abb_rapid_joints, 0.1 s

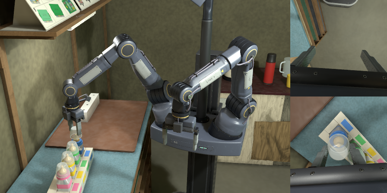R joints 4 28 -52 90 10 56 -33, 373 -526 190, -1 0 -100, 35 94 0, 51. L joints -36 34 -6 88 -15 69 38, 446 15 279, 0 0 -100, 0 100 0, 110. Torso joints 562. Base. Camera 1516 304 988, -84 -34 -41, -37 93 -1
T_ROB_R: MoveAbsJ [4.3,28.2,-51.6,89.9,10.3,56.3,-33.1], vmax, fine, tool0;
T_ROB_R: g_MoveTo 50.6;
T_ROB_L: MoveAbsJ [-36.0,33.9,-5.7,88.3,-15.0,69.1,37.7], vmax, fine, tool0;
T_ROB_L: g_MoveTo 110.0;
Set_torso [562.0];
Set_base [0.0,0.0,0.0];

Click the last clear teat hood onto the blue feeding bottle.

T_ROB_R: MoveAbsJ [5.7,29.4,-50.5,90.8,11.4,54.0,-34.0], vmax, fine, tool0;
T_ROB_R: g_MoveTo 40.9;
T_ROB_L: MoveAbsJ [-35.9,33.8,-5.7,88.4,-15.0,69.1,37.7], vmax, fine, tool0;
